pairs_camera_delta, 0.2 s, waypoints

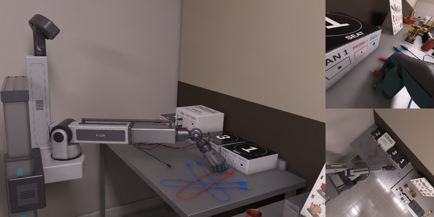R 301 320 1624, 24 83 51, 64 26 -73, 0, tips 18 35 103, 19 58 103, 7 35 84, -8 31 75, -18 32 67. Base. Camera 683, 3 -97 -24

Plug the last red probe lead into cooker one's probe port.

position x=+1 y=-24 z=-6 rotation rx=-0.1 ry=+0.4 rz=+0.1 grip=+1 thumb thumb_x=+1 thumb_y=+5 thumb_z=-3 index index_x=+1 index_y=-5 index_z=-3 middle middle_x=+0 middle_y=-2 middle_z=-6 ring ring_x=+0 ring_y=-1 ring_z=-6 little little_x=+2 little_y=-1 little_z=-6 | base forward=+0 left=+0 turn_left=+0.0
